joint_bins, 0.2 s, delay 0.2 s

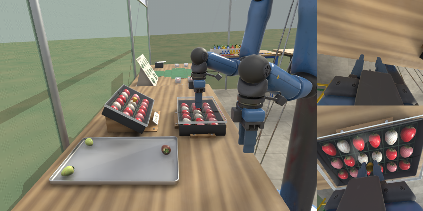R joints -34 7 105 0 -111 34, 403 1 82, 0 0 -100, 0 -100 0, 21. L joints 37 -9 123 0 -114 -38, 305 388 90, 0 0 -100, 0 -100 0, 36. Torso joints 767. Base. Camera 508 954 421, 8 -94 -34, -100 -7 -5

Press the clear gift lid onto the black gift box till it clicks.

128 127 126 128 131 128 40 128 128 128 128 128 128 99 128 128 128 128
